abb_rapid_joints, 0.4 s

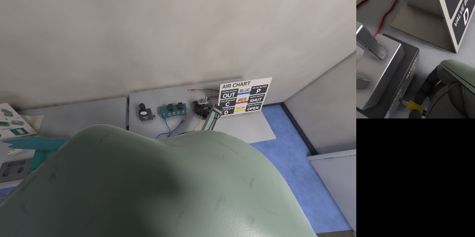R joints -7 13 75 13 -76 59, 583 158 885, -21 67 -71, 59 -49 -64, 2, tips 22 41 128, 24 69 130, 8 54 76, -14 52 67. Torso joints 842. Base. Camera 80 34 1801, 36 25 -90, 57 -82 0
MoveAbsJ [-6.6,12.9,75.4,13.0,-76.0,58.5], vmax, fine, tool0;
g_MoveTo 2.2;
Set_thumb [22.5,40.6,128.0];
Set_index [24.3,69.4,130.4];
Set_middle [8.4,54.5,75.6];
Set_ring [-13.6,52.0,66.7];
Set_torso [841.7];
Set_base [0.0,0.0,0.0];

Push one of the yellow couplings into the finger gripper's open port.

MoveAbsJ [-7.3,13.9,74.2,12.9,-75.5,59.1], vmax, fine, tool0;
g_MoveTo 0.0;
Set_thumb [23.5,43.7,127.0];
Set_index [25.3,66.4,129.4];
Set_middle [8.4,54.4,75.7];
Set_ring [-13.6,52.6,67.1];
